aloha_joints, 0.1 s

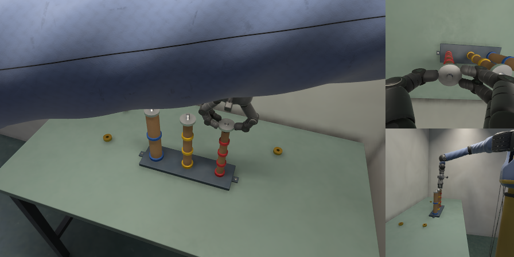R joints 75 137 -100 113 -65 2 36, 43 -857 256, 3 0 -100, 87 49 2, 41, tips 0 -34 158, 15 30 160, -15 30 160. Torso joints 827. Base. Camera -330 -358 859, 51 -49 -71, -68 -74 2
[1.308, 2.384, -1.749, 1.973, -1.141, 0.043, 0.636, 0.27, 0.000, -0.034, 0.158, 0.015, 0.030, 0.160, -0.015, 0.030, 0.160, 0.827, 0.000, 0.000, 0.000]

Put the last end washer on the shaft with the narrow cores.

[1.320, 2.375, -1.780, 1.965, -1.122, 0.027, 0.631, 0.17, 0.000, -0.030, 0.158, 0.015, 0.027, 0.159, -0.015, 0.026, 0.159, 0.827, 0.000, 0.000, 0.000]
